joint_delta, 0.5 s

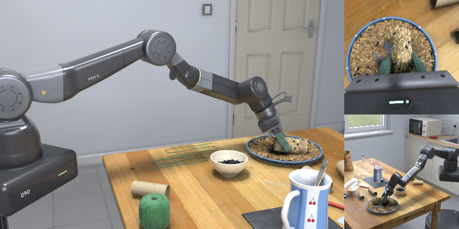R joints -55 85 28 -27 44 -127, 651 620 46, 51 17 -85, 31 -95 0, 48. Torso joints 483. Camera 899 -644 534, -46 84 -29, 88 47 -2

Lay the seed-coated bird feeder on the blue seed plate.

R499503504492493509498
